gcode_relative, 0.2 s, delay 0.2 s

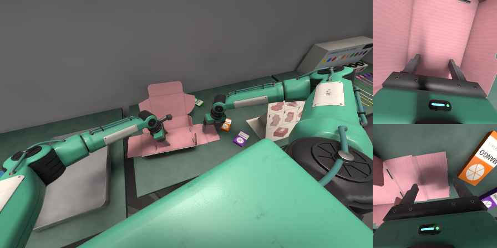R 463 -403 33, 2 6 -100, -28 -96 -6, 92. L 542 -136 17, -8 -33 -94, -97 25 0, 75. Base. Head -29 52. Camera 119 -38 684, 54 -30 -78, -48 -88 0

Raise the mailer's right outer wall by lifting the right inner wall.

T1 G91 G1 X-0.2 Y0.7 Z-13.6
T2 G91 G1 X0.0 Y0.0 Z0.0 A0.0 B0.0 C0.0 S75.5
